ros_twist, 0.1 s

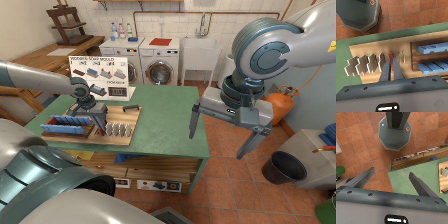R 362 12 1118, 0 0 -100, 0 100 0, 128. L 327 560 901, 0 0 -100, -41 91 0, 9. Camera 126 42 1438, 63 34 -70, 47 -88 0

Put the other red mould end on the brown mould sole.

right_twist: {linear: {x: 0.000, y: 0.000, z: 0.000}, angular: {x: 0.00, y: 0.00, z: 0.00}}
right_gripper: {position: 0.128}
left_twist: {linear: {x: -0.012, y: 0.038, z: 0.118}, angular: {x: 0.00, y: 0.00, z: 0.00}}
left_gripper: {position: 0.000}
